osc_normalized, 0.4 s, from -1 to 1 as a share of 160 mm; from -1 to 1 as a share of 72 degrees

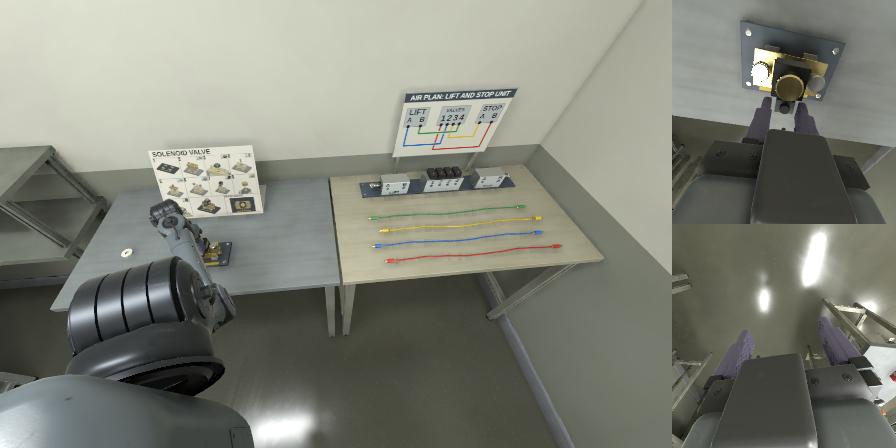R 330 -457 262, 0 0 -100, 0 -100 0, 94. L -72 743 104, -1 2 -100, 95 -32 -1, 35. Base. Head 66 52. Camera 191 69 898, 25 57 -78, 91 -41 0

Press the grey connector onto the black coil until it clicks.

[0.000, 0.000, 0.000, 0.000, 0.000, 0.000, -1.00, -0.014, -0.022, 0.399, 0.143, 0.031, 0.000, -0.49, 0.000, 0.000, 0.000, 0.000, 0.000]
